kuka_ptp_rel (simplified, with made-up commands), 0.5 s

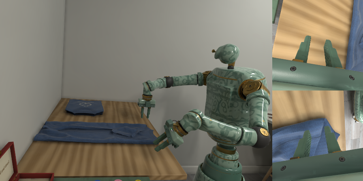R joints 85 23 -82 75 112 -109 -3, 570 -132 878, -1 0 -100, -100 1 1, 30. L joints 45 49 -27 89 85 -72 41, 627 347 900, 60 -31 -74, -3 -93 37, 30. Torso joints 288. Base. Camera 933 1197 1319, -20 -96 -19, -98 19 11

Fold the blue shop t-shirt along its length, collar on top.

R: PTP_REL {A1 -0.57, A2 -0.21, A3 0.05, A4 -0.56, A5 -0.75, A6 0.55, A7 -0.62}
L: PTP_REL {A1 5.44, A2 -1.99, A3 -5.08, A4 0.20, A5 5.43, A6 -9.47, A7 -8.49}
